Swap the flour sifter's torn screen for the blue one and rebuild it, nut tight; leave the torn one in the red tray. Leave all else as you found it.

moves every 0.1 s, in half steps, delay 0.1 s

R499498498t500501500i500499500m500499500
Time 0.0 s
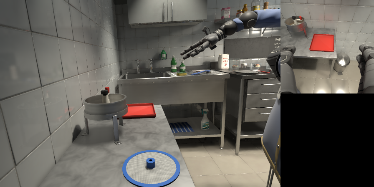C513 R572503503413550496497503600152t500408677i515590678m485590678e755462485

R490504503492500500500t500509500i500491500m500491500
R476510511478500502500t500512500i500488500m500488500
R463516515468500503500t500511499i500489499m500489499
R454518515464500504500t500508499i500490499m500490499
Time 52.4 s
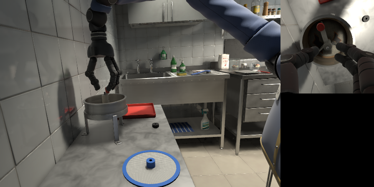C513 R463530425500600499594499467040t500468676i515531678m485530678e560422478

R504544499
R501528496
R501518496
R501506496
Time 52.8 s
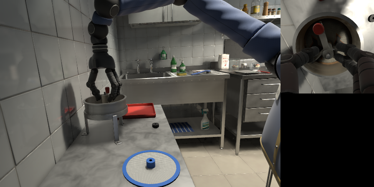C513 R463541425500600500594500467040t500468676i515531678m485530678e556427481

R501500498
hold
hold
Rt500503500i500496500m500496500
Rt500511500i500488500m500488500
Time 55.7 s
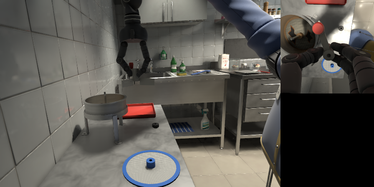C513 R496516422498600500600502497012t500482676i515517678m485516678e585410489

R560570493499472496500e504526536
R536592494499470496500
R517604495499468498500
R507610496500468500500e452548520
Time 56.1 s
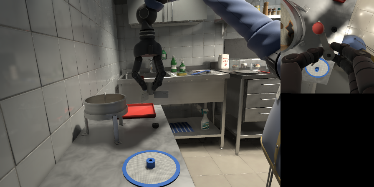C513 R510534421500600500597500522012t500482676i515517678m485516678e587414495

R503606497500470500500e452546514
R503602497500476500500e449548512
R501592498500484500500e452548514
R501572498e462542511
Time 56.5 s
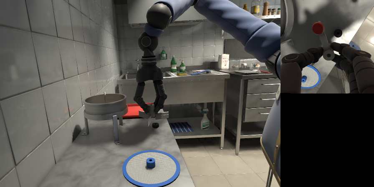C513 R511557421500600500591500541012t500482676i515517678m485516678e576424498

R501550498e476532509
R501530498e486522508
R501518498e490516507
R501508498e493510506
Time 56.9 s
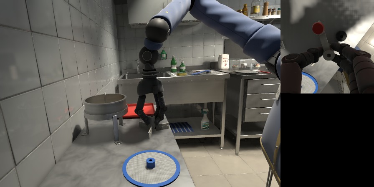C513 R511568421500600500590500543012t500482676i515517678m485516678e569430499

Re499504504
hold
hold
Rt500506498i500495498m500495498
Rt500501500i500499500m500499500
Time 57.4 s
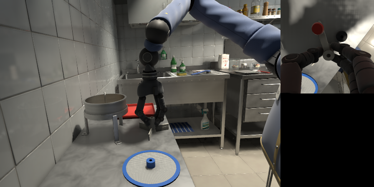C513 R511568421500600500590500543012t500482676i515517678m485516678e569431499

R499496498t500499500i500502500m500502500
Rt500497500i500503500m500503500
R501498498t500496500i500504500m500504500
Rt500492500i500509500m500509500
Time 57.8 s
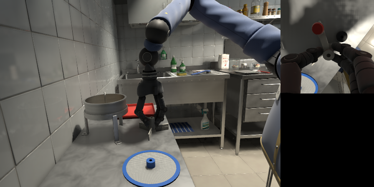C513 R511568421500600500590500543018t500479676i515519678m485519678e569431499

Rt500491500i500511500m500511500
R501498498500498500500t500492500
hold
R501494498t500504500i500496500m500496500
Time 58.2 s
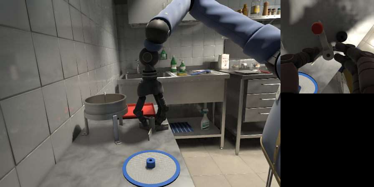C513 R511568421500600500590500543036t500470676i515529678m485528678e569431499

R501474498t500504500i500497500m500497500
R501454498t500502500
R501438498t500502500i500498500m500498500
R499430498t500508498i500493499m500494499e535468498
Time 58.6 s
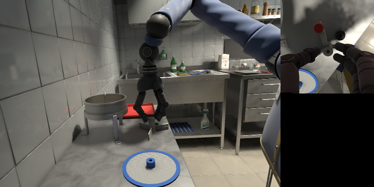C513 R511562421500600500590500544032t500472676i515527678m485527678e571429499

R492428502501496502500t500501500i500499500m500499500e539466497
R487434504499490504500t500506499i500495499m500495499e537472500
R478440510498480509500t500497501i500501500m500501500
R469444517499472513500m500501501
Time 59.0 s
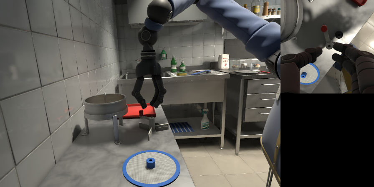C513 R509548422497600499588503548023t500477675i515523677m485522677e580422498

R464450521500468515500i500502501m500502501
R462454519500466515500
R460458520501466516500e532496518
R457460523501466518500e532498518
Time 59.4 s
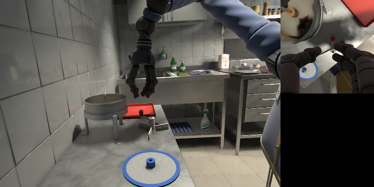C513 R500537427487599497573511568028t500474676i515524678m485524678e587419501

R455464523503466518500e528502519
R455470525503468518500e522508519
R451474526505468517500
R449478527505468517500
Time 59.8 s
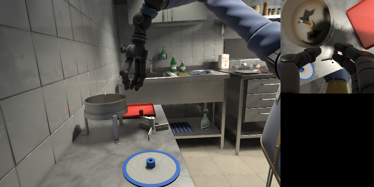C513 R490530433476597494551518584028t500474676i515525678m485524678e593419504

R448484527505468519500
R450490529507468519500
R449498527507470519500e504518520
R449506525510470520500e499520519
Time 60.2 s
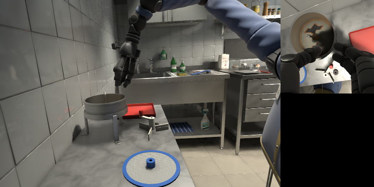C513 R478528439466593491527519594028t500474676i515525678m485524678e595421508

R449516527509472518500e494528523
R453526526506478515500e488532522
R469542517505488509500
R487552506
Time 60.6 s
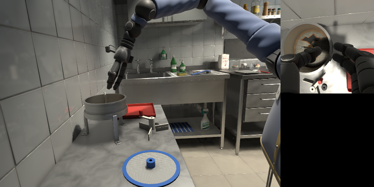C513 R468531445458590488508516598028t500474676i515525678m485524678e594426512

R498548499
R501542498
R501530498501500502500
R501520498
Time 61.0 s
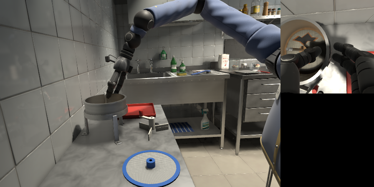C513 R466543446457589489506515599028t500474676i515525678m485524678e590431514

R501508498
hold
hold
Rt500503500i500495500m500496500
Rt500504500m500495500
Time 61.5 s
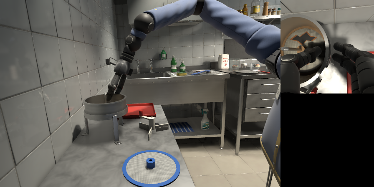C513 R466545446456589489506515599028t500474676i515524678m485524678e589432515

Ri500494500m500495500
Rt500504501i500494500m500495500
Rt500504501i500494500m500495500
Rt500505500i500494500m500495500
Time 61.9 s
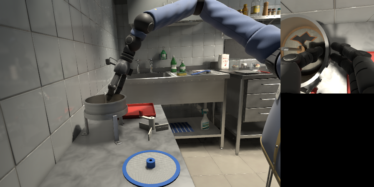C513 R466545446456589489506515599016t500479677i515517678m485518678e589432515

Rt500506500i500494500m500495500
Rt500506500i500494500m500495500
Rt500505500i500494500m500494500
Rt500506500m500494500
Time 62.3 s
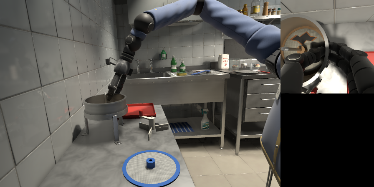C513 R466545446456589489506515599003t500486677i515510679m485512678e589432515

Rt500501499i500499499m500499499
Rt500513494i500490495m500490495
Rt500526485i500479489m500480489
Rt500534478i500473485m500473485
Rt500533479
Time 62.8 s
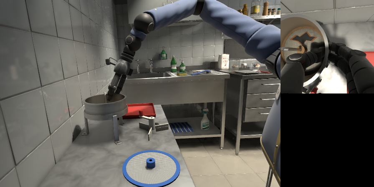C513 R466545446456589489506515599000t500489676i515507678m485510678e589432515

hold
R501492498t500532480
R501476498e510492499
R501456498e517484495
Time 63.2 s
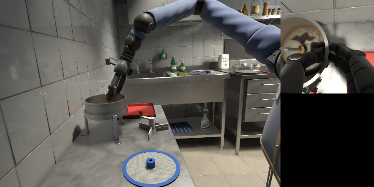C513 R466545446456589489506515599000t500490675i515507677m485509677e589432514

R503438495e522482496
R503430495e522482496
R501430498e522480496
R501430496e521480492
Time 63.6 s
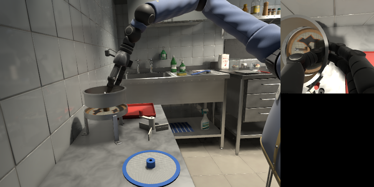C513 R466534446456589489506515599000t500490676i515507677m485509677e593427512

R502430491e520478488
R507428481498504499500e516474483
R515428456498510499500e508464471
R520430430499516498500
